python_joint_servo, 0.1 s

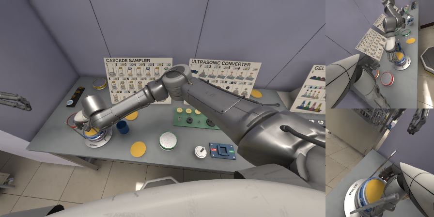R joints 78 1 -94 85 46 -41 47, 481 323 897, 1 1 -100, 31 95 2, 93, tips 10 -4 134, 25 105 136, 7 106 136, -11 106 132. L joints 7 100 -12 98 131 -63 -62, 487 560 1070, 0 0 -100, -50 87 0, 104, tips 8 12 132, 25 -114 134, 7 -114 134, -12 -114 130. Torso joints 794. Base. Camera 127 -7 1483, 58 -10 -81, -16 -99 0
right.servo_j([1.364, 0.009, -1.645, 1.475, 0.805, -0.718, 0.827])
right.gripper.move(0.093)
right.move_thumb(0.010, -0.004, 0.134)
right.move_index(0.025, 0.105, 0.136)
right.move_middle(0.007, 0.106, 0.136)
right.move_ring(-0.011, 0.106, 0.132)
left.servo_j([0.116, 1.738, -0.202, 1.705, 2.292, -1.101, -1.083])
left.gripper.move(0.104)
left.move_thumb(0.008, 0.012, 0.132)
left.move_index(0.025, -0.114, 0.134)
left.move_middle(0.007, -0.114, 0.134)
left.move_ring(-0.012, -0.114, 0.130)
torso.move(0.794)
base.move(0.000, 0.000, 0.000)

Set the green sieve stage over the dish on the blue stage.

right.servo_j([1.373, 0.013, -1.638, 1.485, 0.812, -0.725, 0.828])
right.move_index(0.025, 0.105, 0.135)
right.move_middle(0.007, 0.106, 0.135)
left.move_thumb(0.008, 0.013, 0.132)
left.move_index(0.025, -0.115, 0.134)
left.move_middle(0.007, -0.115, 0.134)
left.move_ring(-0.012, -0.116, 0.130)
